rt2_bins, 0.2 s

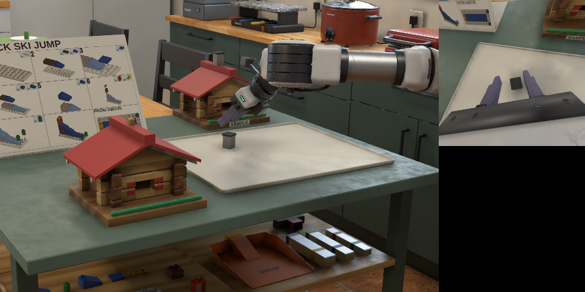R 874 -9 84, 71 8 -70, 12 -99 0, 47. Base. Camera -302 1371 545, 63 -72 -28, -75 -66 2

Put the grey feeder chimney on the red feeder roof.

0 129 125 121 128 128 129 147 128 128 128
